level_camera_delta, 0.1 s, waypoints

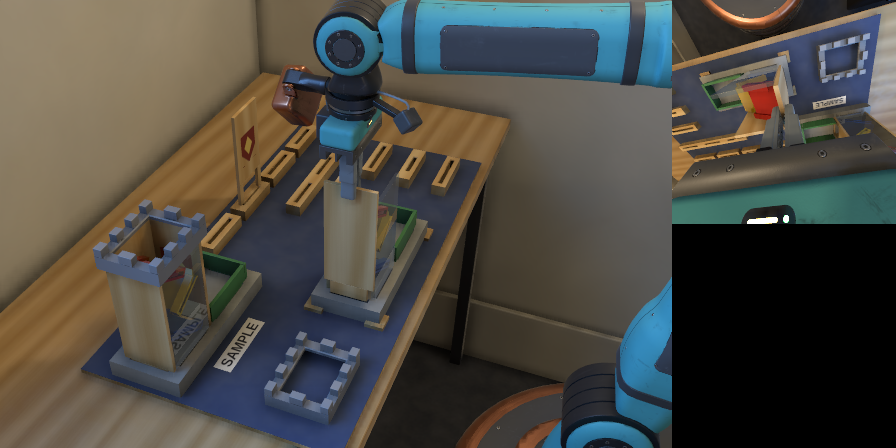R 22 605 894, 0 100 0, -38 0 -93, 5. Camera 842, 0 60 80, 100 0 0

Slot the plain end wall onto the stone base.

R500510501500500500495
